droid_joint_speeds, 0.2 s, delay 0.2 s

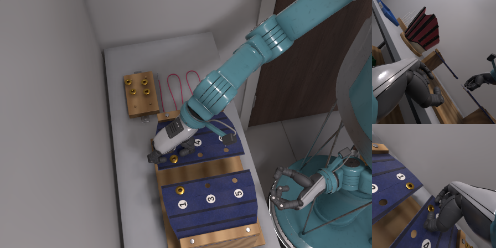R joints 50 8 -42 86 12 -84 38, 588 -62 883, 0 0 -100, 100 7 0, 18, tips 17 24 106, 17 70 108, 6 44 73. L joints -12 4 -43 86 57 55 32, 373 37 822, 83 -54 10, -55 -84 0, 15, tips 18 -26 107, 17 -68 107, 6 -43 75. Torso joints 302. Base. Camera 636 326 1674, -11 -51 -85, -97 25 -3

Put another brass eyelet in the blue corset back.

[-0.01, 0.38, 0.27, 0.20, 0.28, -0.03, -0.25, 0.81, 0.000, 0.000, 0.000, 0.000, 0.000, 0.000, 0.000, 0.000, 0.000, 0.00, 0.00, 0.00, 0.01, 0.00, 0.00, 0.00, 0.85, 0.000, 0.000, 0.000, 0.000, 0.000, 0.000, 0.000, 0.000, 0.000, -0.001, 0.000, 0.000, 0.00]
